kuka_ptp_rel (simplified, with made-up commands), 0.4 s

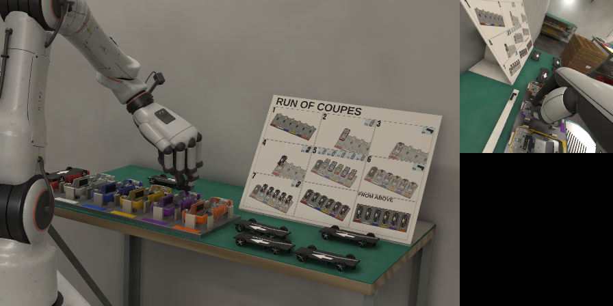R joints -45 6 112 -66 83 112, 519 237 70, 25 11 -96, 39 -92 -1, 0, tips 21 53 177, 23 80 178, 9 64 90, -14 59 80, -31 59 72. Torso joints 346. Base. Camera -260 -1224 497, 51 83 -21, 86 -51 5

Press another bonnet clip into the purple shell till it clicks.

PTP_REL {A1 0.16, A2 -1.28, A3 1.76, A4 0.06, A5 -0.56, A6 0.45}
SET_middle({middle_x 0.1, middle_y 0.4, middle_z -1.2})
SET_ring({ring_x 0.4, ring_y 1.3, ring_z -1.0})
